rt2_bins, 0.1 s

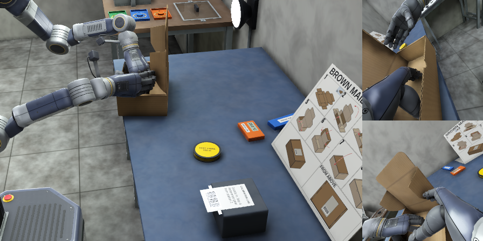R 518 -55 962, 22 94 -26, 97 -23 0, 96, tips 15 -12 123, 21 106 124, 4 106 125, -13 107 122, -27 101 104. L 516 77 835, 2 -2 -100, -30 95 -3, 96, tips 15 10 122, 21 -106 124, 4 -106 125, -12 -107 122, -28 -105 102. Base. Camera 506 -1357 1638, 11 83 -55, 99 -12 0

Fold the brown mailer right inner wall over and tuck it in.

0 130 130 128 128 128 128 0 128 128 128 128 127 128 128 128 128 128 128 128 128 128 128 128 128 128 128 128 128 0 128 128 128 128 128 128 128 128 128 128 128 128 128 128 128 128 128 128
